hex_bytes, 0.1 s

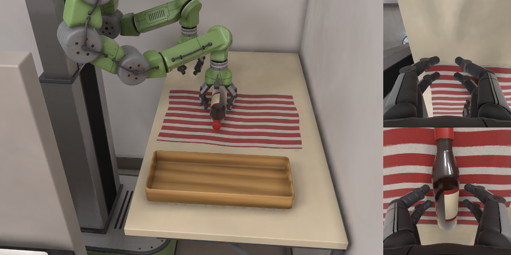R 85 807 1211, 1 100 0, -99 0 11, 67, tips 18 -41 146, 18 42 146, -18 41 146, -18 -42 146. L -16 774 1406, 0 100 0, 99 0 -12, 29, tips 18 23 147, 18 -23 147, -18 -23 147, -18 23 147. Base. Camera 1655, -1 60 80, 100 1 0

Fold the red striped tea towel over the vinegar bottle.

87286576C8008008009C080083C7FB8007C57FA8007C57FB80083B7FA7AB7E6821800800800C3F800800800800800800800800800800800800800800800
